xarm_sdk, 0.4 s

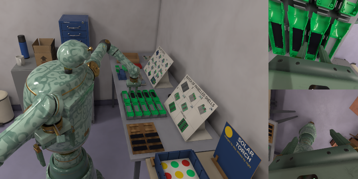R 238 -363 317, 1 1 -100, -43 -90 -1, 110. L 295 551 48, 0 0 -100, -90 -43 0, 40. Base. Camera 601 -789 895, -19 84 -51, 97 25 6
right.set_servo_cartesian([237.6, -363.4, 317.0, -179.3, -0.6, -25.5])
right.set_gripper_position(850)
left.set_servo_cartesian([295.0, 551.4, 47.6, 180.0, 0.2, -64.7])
left.set_gripper_position(310)
base.move(0.0, 0.0, 0.0)

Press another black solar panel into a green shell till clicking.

right.set_servo_cartesian([237.7, -363.7, 316.9, -179.3, -0.6, -25.5])
left.set_servo_cartesian([295.2, 551.0, 49.8, 180.0, 0.2, -64.7])
left.set_gripper_position(356)
